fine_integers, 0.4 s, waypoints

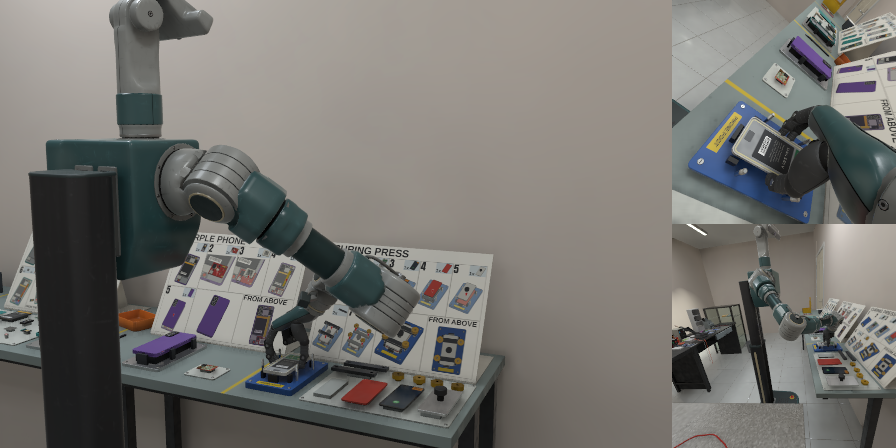R 438 -33 36, -2 0 -100, -9 100 0, 54, tips 15 12 124, 23 81 125, 6 81 125, -10 42 56, -22 42 51. Base. Camera -778 -863 561, 86 50 -14, 50 -87 0
43788,-3293,3633,1419,-31192,-29,5420,1520,1194,12415,2345,8102,12531,614,8125,12496,-1008,4220,5616,-2179,4151,5084,0,0,0

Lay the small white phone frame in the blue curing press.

43824,-3344,2544,1415,-31208,-24,3939,1608,2701,12225,2281,7297,12448,601,7409,12330,-1056,4170,5680,-2141,4152,5078,-7,-7,4
